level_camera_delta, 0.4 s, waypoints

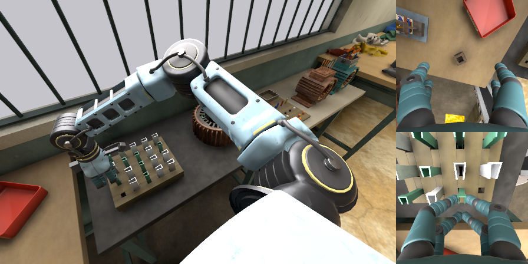R -291 496 263, 0 100 0, 54 0 -84, 10, tips 19 -13 131, 19 13 131, -19 6 130, -19 -6 131. L -538 305 -2, 0 100 0, 66 0 75, 112, tips 19 66 131, 19 -66 131, -19 -66 131, -19 66 131. Base. Head -49 46. Camera 592, 0 72 69, 100 0 0

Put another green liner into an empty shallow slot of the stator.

R500477500500500500490t500510496i500485494m500487493r500513493 L500500500500500500500 B500500500 E501500
